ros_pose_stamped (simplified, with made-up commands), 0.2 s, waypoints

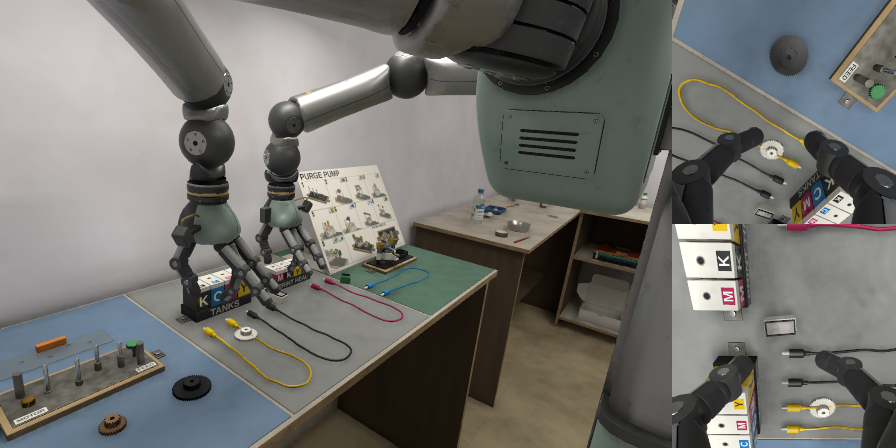R 571 31 100, -1 -1 -100, -100 -9 1, 51, tips 0 -35 145, 23 103 129, 0 34 147, -23 101 131. L 461 285 144, 1 -1 -100, 88 48 0, 33, tips 0 26 145, 23 -103 129, 0 -25 147, -23 -101 130. Base. Camera -55 627 427, 60 -76 -26, -77 -63 7
right_pose: {position: {x: 0.5713, y: 0.0311, z: 0.1001}, orientation: {x: 0.738, y: -0.675, z: 0.001, w: 0.005}}
right_gripper: {position: 0.0514}
right_thumb: {thumb_x: 0.0000, thumb_y: -0.0354, thumb_z: 0.1450}
right_index: {index_x: 0.0230, index_y: 0.1025, index_z: 0.1290}
right_middle: {middle_x: 0.0000, middle_y: 0.0337, middle_z: 0.1467}
right_ring: {ring_x: -0.0230, ring_y: 0.1010, ring_z: 0.1306}
left_pose: {position: {x: 0.4614, y: 0.2851, z: 0.1441}, orientation: {x: 0.512, y: 0.859, z: -0.002, w: 0.005}}
left_gripper: {position: 0.0330}
left_thumb: {thumb_x: 0.0000, thumb_y: 0.0261, thumb_z: 0.1446}
left_index: {index_x: 0.0230, index_y: -0.1026, index_z: 0.1291}
left_middle: {middle_x: 0.0000, middle_y: -0.0246, middle_z: 0.1467}
left_ring: {ring_x: -0.0230, ring_y: -0.1013, ring_z: 0.1304}
base: {forward: 0.0000, left: 0.0000, turn_left: 0.000}

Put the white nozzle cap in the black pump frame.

right_pose: {position: {x: 0.5729, y: 0.0322, z: 0.0670}, orientation: {x: 0.740, y: -0.673, z: 0.001, w: -0.001}}
right_gripper: {position: 0.0515}
right_thumb: {thumb_x: 0.0000, thumb_y: -0.0351, thumb_z: 0.1451}
right_index: {index_x: 0.0230, index_y: 0.1026, index_z: 0.1289}
right_middle: {middle_x: 0.0000, middle_y: 0.0331, middle_z: 0.1467}
right_ring: {ring_x: -0.0230, ring_y: 0.1029, ring_z: 0.1288}
left_pose: {position: {x: 0.4615, y: 0.2834, z: 0.1443}, orientation: {x: 0.512, y: 0.859, z: -0.001, w: 0.003}}
left_gripper: {position: 0.0336}
left_thumb: {thumb_x: 0.0000, thumb_y: 0.0262, thumb_z: 0.1445}
left_middle: {middle_x: 0.0000, middle_y: -0.0245, middle_z: 0.1468}
left_ring: {ring_x: -0.0230, ring_y: -0.1029, ring_z: 0.1288}
base: {forward: 0.0001, left: 0.0000, turn_left: 0.001}
